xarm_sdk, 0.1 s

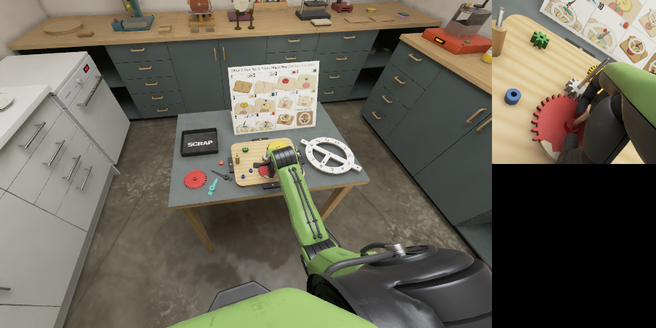R 547 -243 29, 0 0 -100, 96 -28 0, 17, tips 17 24 106, 17 70 108, 7 43 75, -10 40 66. Base. Camera 122 -21 669, 59 -17 -79, -27 -96 0
arm.set_servo_cartesian([547.4, -242.8, 29.3, 179.9, -0.1, 73.6])
arm.set_gripper_position(155)
arm.move_thumb(17.1, 24.0, 106.1)
arm.move_index(17.3, 69.6, 107.7)
arm.move_middle(6.5, 43.4, 74.6)
arm.move_ring(-10.0, 40.2, 66.3)
base.move(0.0, 0.0, 0.0)

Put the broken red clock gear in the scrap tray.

arm.set_servo_cartesian([547.4, -242.9, 23.1, 180.0, -0.1, 73.6])
arm.set_gripper_position(90)
arm.move_thumb(17.1, 28.5, 106.1)
arm.move_index(17.3, 65.2, 107.7)
arm.move_middle(6.5, 44.2, 74.2)
arm.move_ring(-9.2, 40.2, 65.9)
